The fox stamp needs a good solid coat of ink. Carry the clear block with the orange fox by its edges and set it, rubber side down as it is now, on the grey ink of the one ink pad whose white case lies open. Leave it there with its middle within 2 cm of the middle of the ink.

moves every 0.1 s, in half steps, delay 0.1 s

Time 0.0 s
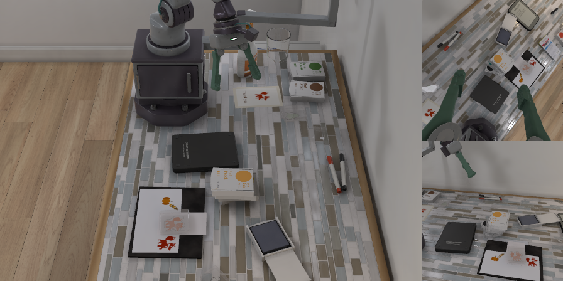C542 R514739567516590460411496454100

hold
R493506493502502500500
R483514479504508501500
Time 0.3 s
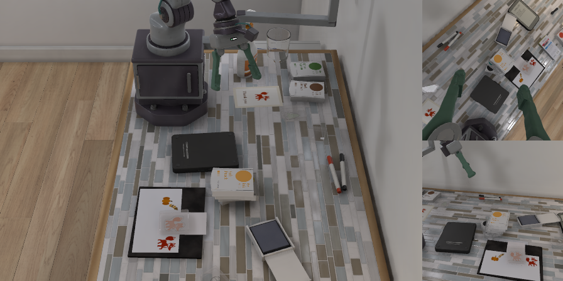C542 R514739567516590460411496454100

R472526463506512503500
R459536451506516503500
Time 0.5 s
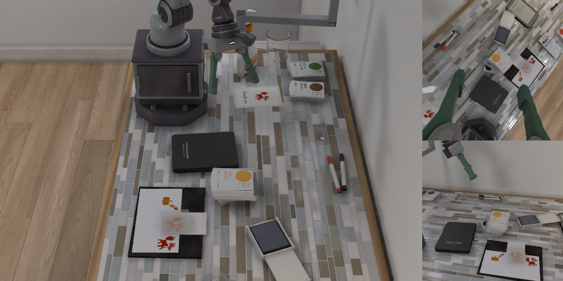C542 R511741564514591461409496458100

R452542444508520503500
R447548437508520501500
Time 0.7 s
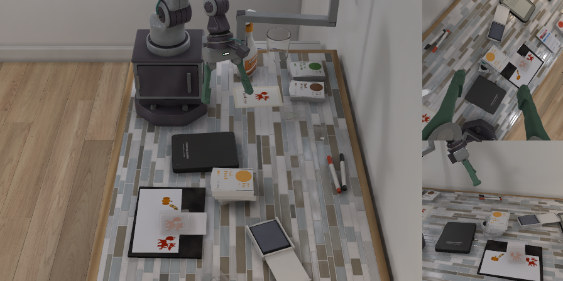C542 R507746559511592463407496463100

R446552434506520501500
R446552434506518501500
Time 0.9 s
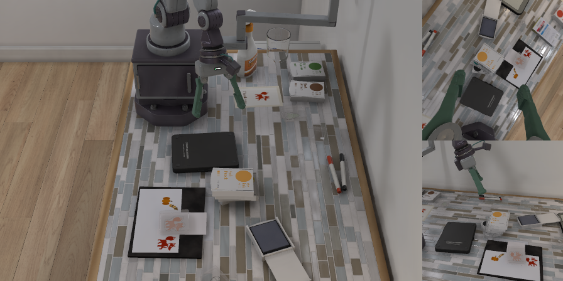C542 R501751552508593465405497470100

R446554434504516501500
R446556436502516500500
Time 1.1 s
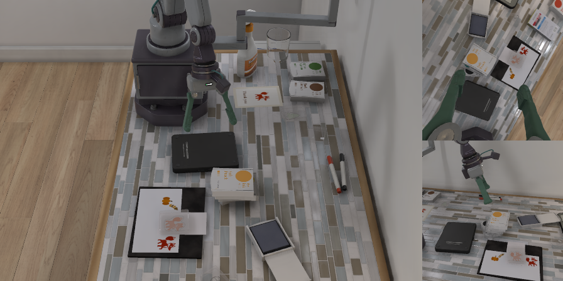C542 R496757545506594467403498476100

R447556437502514500500
R449558437500514498500
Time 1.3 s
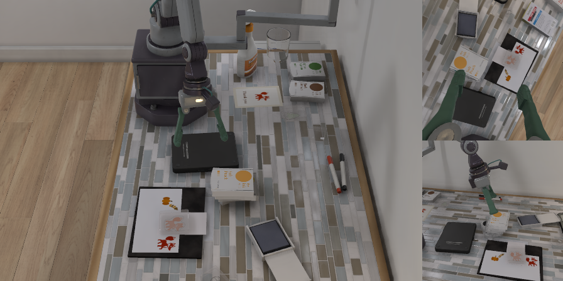C542 R490764538504595468402498482100

R451562437498512498500
R453564440498510500500
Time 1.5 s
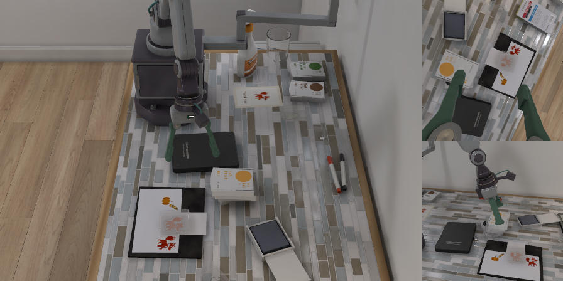C542 R485770532503595468401499487100

R455566442496508499500
R456570444496508499500
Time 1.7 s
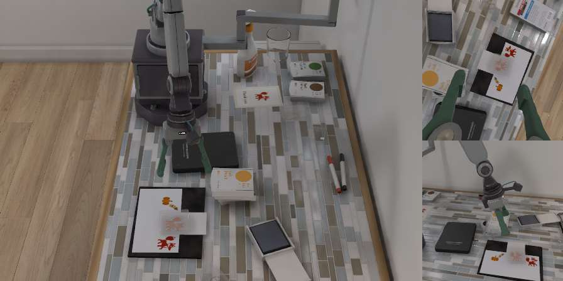C542 R480777525502595468400499490100

R465568452496506499500
R476560462
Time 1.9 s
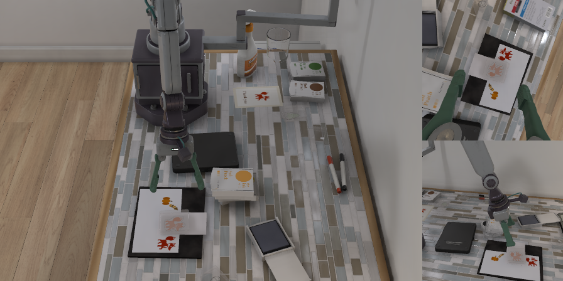C542 R476785520502594467400499493100

R486546473
R492532485498500500500
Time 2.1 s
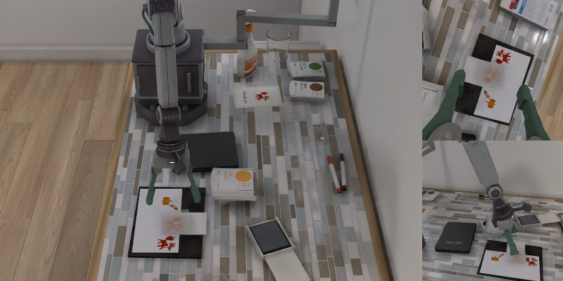C542 R474792516502594466400500494100

R495518491
hold
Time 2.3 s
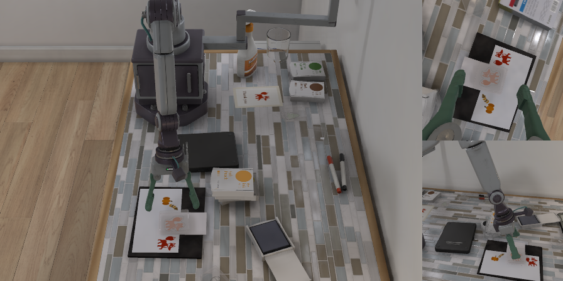C542 R474795515502594466400500494100

hold
hold
hold
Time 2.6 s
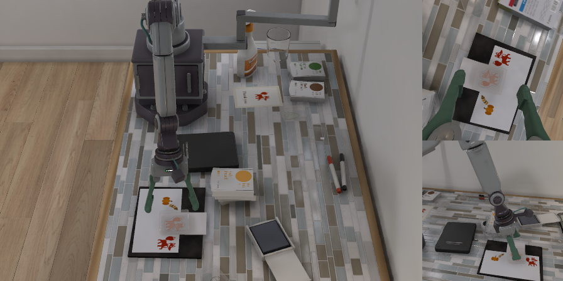C542 R473795515502594466400500494100

R502516498
R505534497
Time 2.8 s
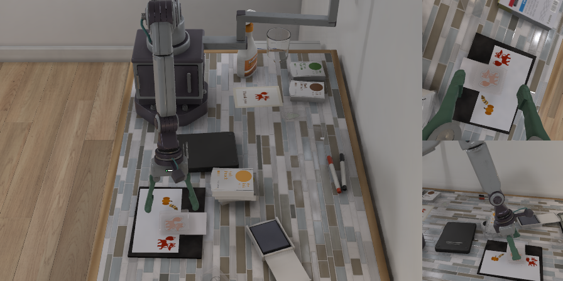C542 R473795515502594466400500494100

R505542497500500500500
R501538494
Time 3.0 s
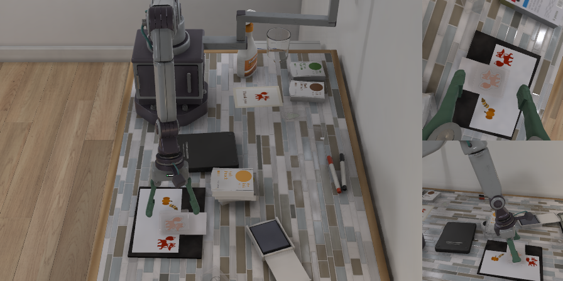C542 R474800515503594466400500494100

R501530494500500500500
R501518496
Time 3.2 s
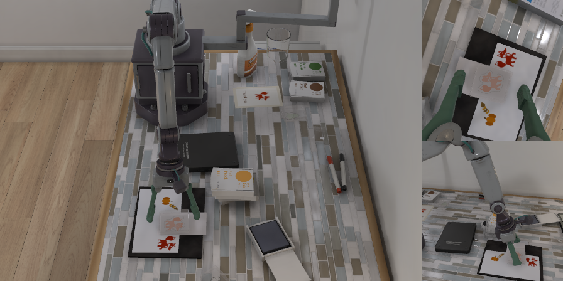C542 R474804514503594466400500493100

R500508498
hold
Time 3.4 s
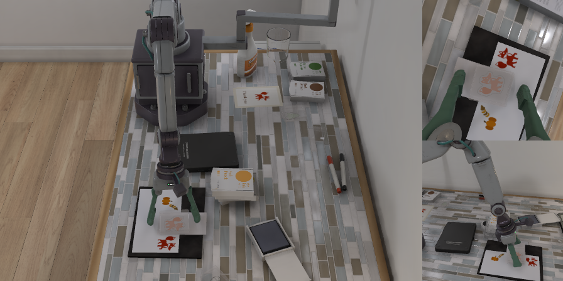C542 R474805514503594466400500493100

hold
R500500500500500500460
R500500500500500500460
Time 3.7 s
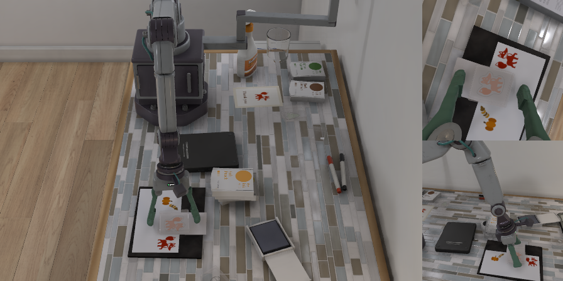C542 R474805514503594466400500494100

R500500500500500500460
R500500500500500500470
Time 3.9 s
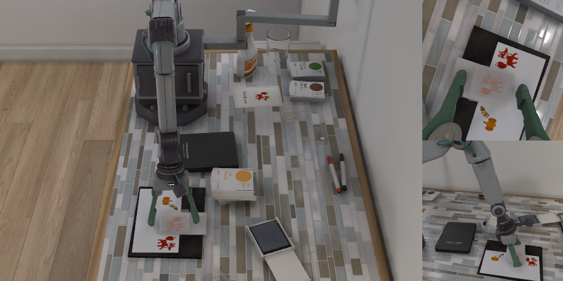C542 R474805514503594466400500494089

hold
hold
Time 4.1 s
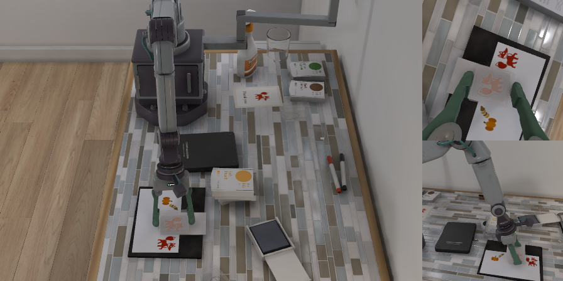C542 R474805514503594466400500493072

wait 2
R502486500
R505472497
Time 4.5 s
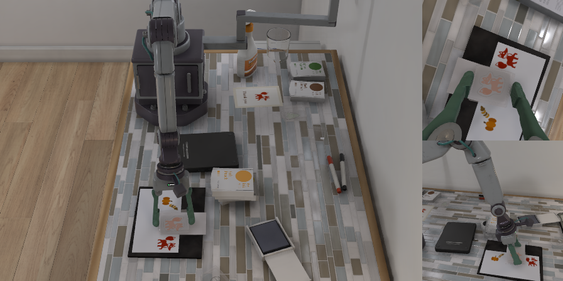C542 R474805514503594466400500493072

R516458486500496502500
R532452477500494502500
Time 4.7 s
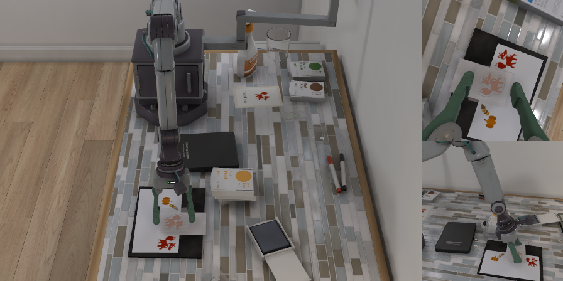C542 R475803513502594466400500494072

R552456466500490502500
R571466461500488502500
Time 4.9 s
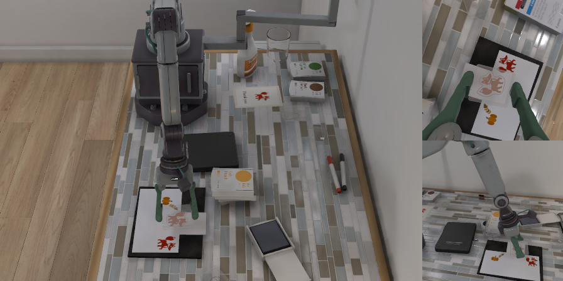C542 R478797511502594466400499491072

R581478461498488502500
R587490464498488500500
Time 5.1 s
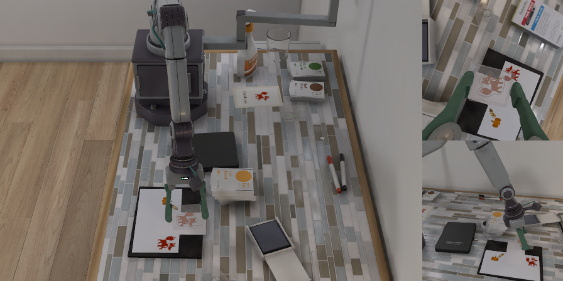C542 R485794507503594466401498487072

R590496470500488498500
R591500478500488498500
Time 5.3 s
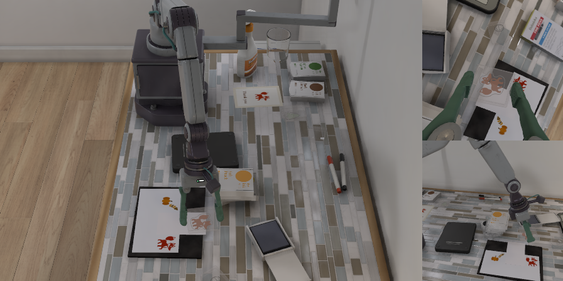C542 R494793503504594466402498483072

R593500487498488498500
R594502493498488498500
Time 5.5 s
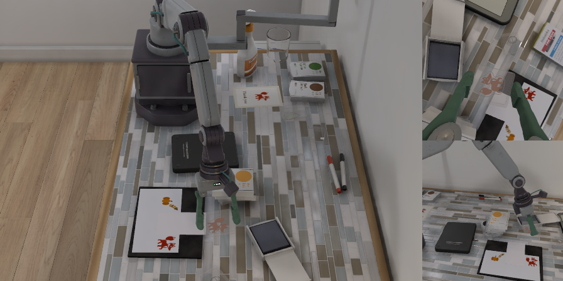C542 R504793500506594466402498478072

R595506501500488498500
R590510507500488498500
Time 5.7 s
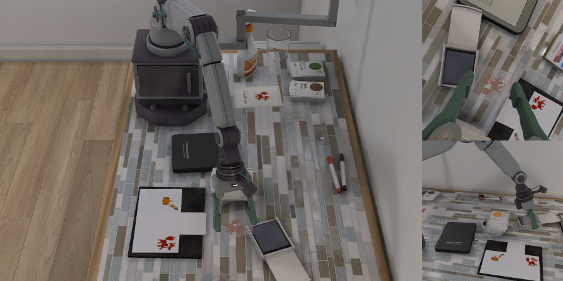C542 R514793499508594466403499474072

R577518511500490498500
R559526512500492498500
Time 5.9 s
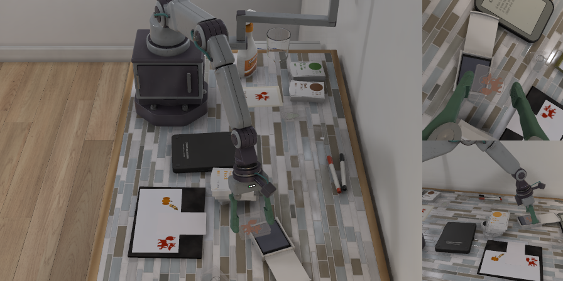C542 R524794500510594467405499470072

R537528508500494498500
R518524503
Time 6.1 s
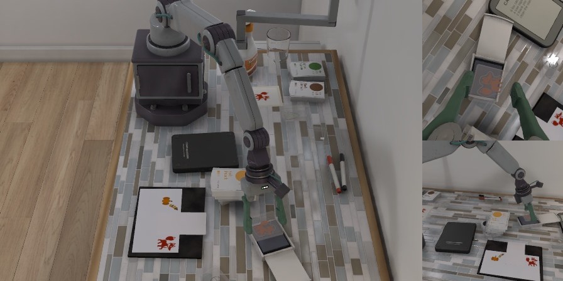C542 R531797502511594468406500467072

R508514501500498500500
hold
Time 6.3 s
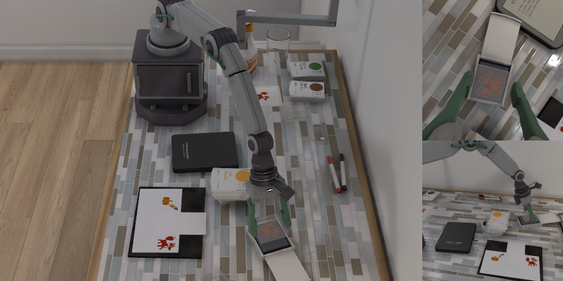C542 R533799502512594468406500466072

hold
hold
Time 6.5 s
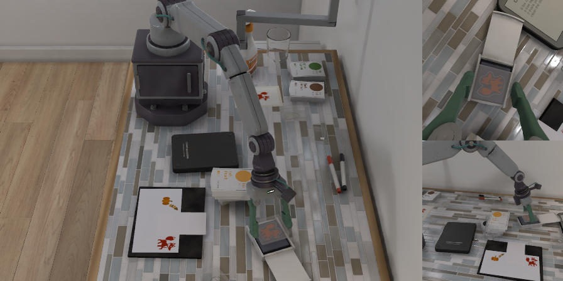C542 R533800502512594468406500465072

R498508498
R498516498
R500518498
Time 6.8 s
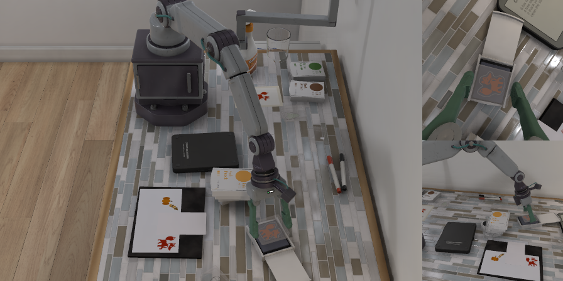C542 R533801502512594468406500465072

R500514498
hold
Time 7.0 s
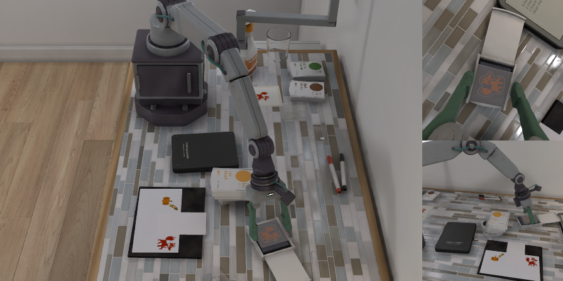C542 R533803502512594468406500465072

hold
R500504500500500500515
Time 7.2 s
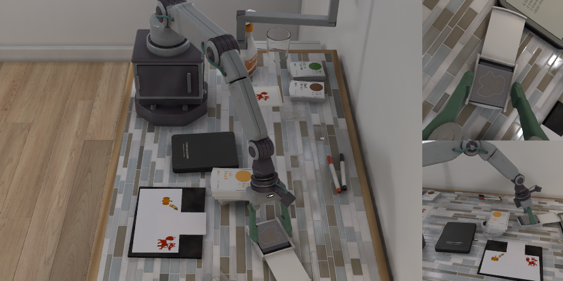C542 R533803502512594468406500465072

hold
hold
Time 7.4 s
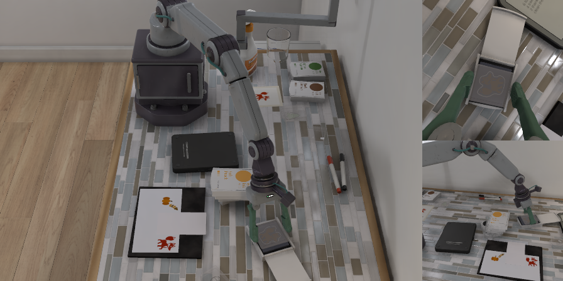C542 R533804502512594468406500465075

hold
R500496502500500500513
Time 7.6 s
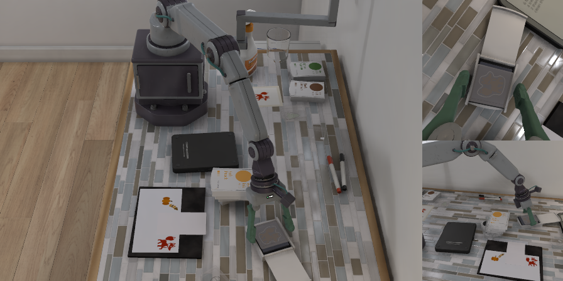C542 R533804502512594468406500465087

R500480502
R500462502
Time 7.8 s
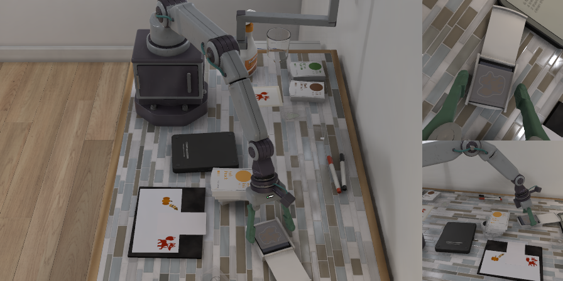C542 R533804502512594468406500465097

R499438504
R497424508
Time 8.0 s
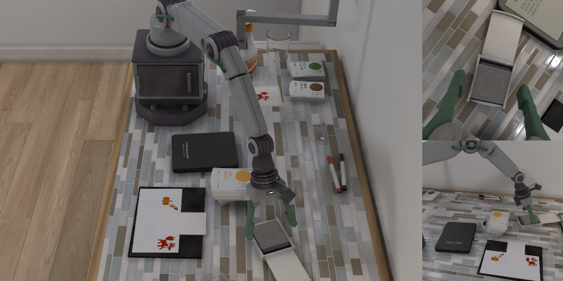C542 R533800502512594468406500465100

R496420513
R493430517
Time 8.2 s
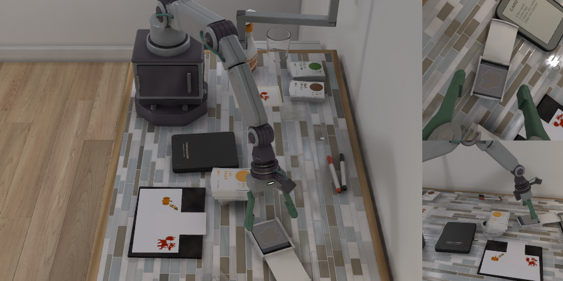C542 R533791503512594468406500465100

R496460512
R497486504
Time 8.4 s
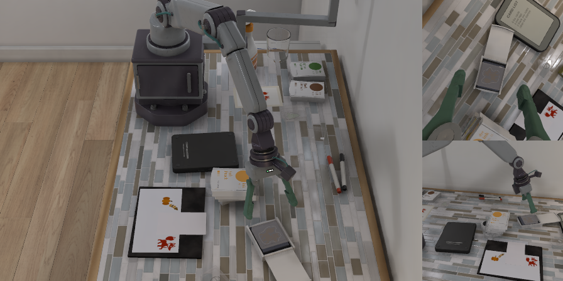C542 R532784504512594468406500465100

hold
hold
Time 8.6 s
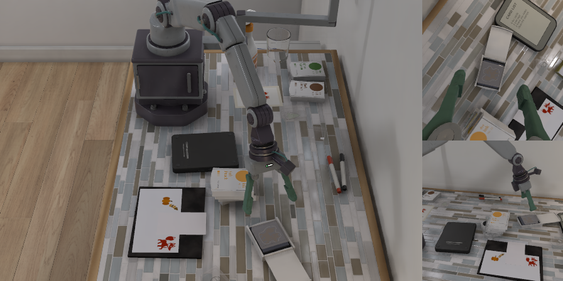C542 R532782505512594468406500465100

hold
hold
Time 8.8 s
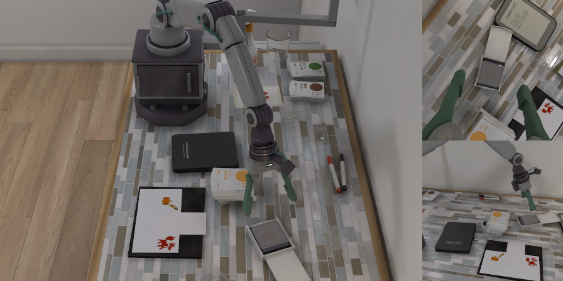C542 R532782505512594468406500465100

hold
hold
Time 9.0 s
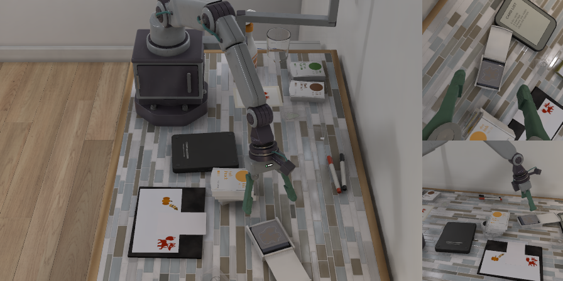C542 R532782505512594468406500465100

hold
hold
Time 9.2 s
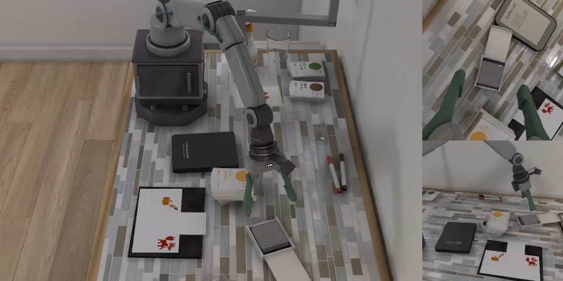C542 R532782505512594468406500465100

hold
hold
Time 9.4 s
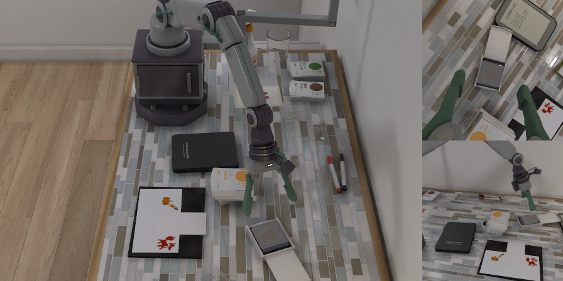C542 R532782505512594468406500465100

done
